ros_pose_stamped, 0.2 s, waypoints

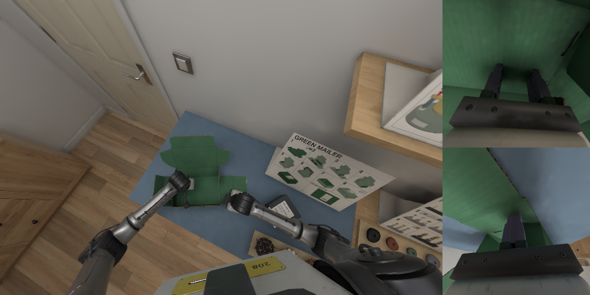R 238 -58 30, 22 26 -94, -88 48 -7, 0. L 346 150 15, 0 0 -100, 17 99 0, 45. Base. Head -12 69. Camera 215 -11 852, 36 -7 -93, -20 -98 0
right_pose: {position: {x: 0.2381, y: -0.0583, z: 0.0299}, orientation: {x: -0.508, y: 0.843, z: 0.056, w: 0.165}}
right_gripper: {position: 0.0000}
left_pose: {position: {x: 0.3461, y: 0.1502, z: 0.0147}, orientation: {x: 0.085, y: 0.996, z: -0.001, w: 0.001}}
left_gripper: {position: 0.0453}
base: {forward: 0.0000, left: 0.0000, turn_left: 0.000}
head: {pan: -0.201, tilt: 1.200}

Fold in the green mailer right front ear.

right_pose: {position: {x: 0.2581, y: -0.0411, z: 0.0332}, orientation: {x: -0.587, y: 0.800, z: 0.053, w: 0.108}}
left_pose: {position: {x: 0.3425, y: 0.1530, z: 0.0008}, orientation: {x: 0.084, y: 0.996, z: 0.002, w: 0.000}}
left_gripper: {position: 0.0457}
base: {forward: -0.0001, left: -0.0001, turn_left: 0.000}
